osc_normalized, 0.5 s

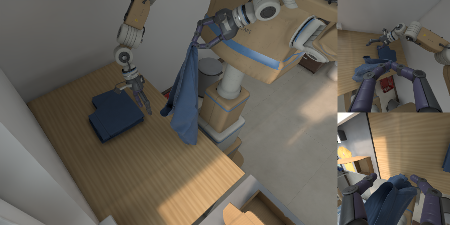R 505 -67 373, -4 48 -88, -11 -88 -47, 77, tips 0 -47 146, 0 47 147. L 330 -5 671, 49 -58 -65, -20 -80 57, 0, tips 0 1 141, 0 -9 148. Base. Camera 833 445 1157, -40 -44 -80, -78 63 4

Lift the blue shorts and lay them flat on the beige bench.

[0.004, 0.264, 0.036, -0.047, -0.161, 0.378, -0.21, 0.000, 0.008, 0.000, 0.000, -0.009, 0.000, -0.028, -0.045, 0.000, -0.033, 0.016, -0.020, 1.00, 0.000, 0.000, 0.000, 0.000, 0.000, 0.000, 0.000, 0.000, 0.000]
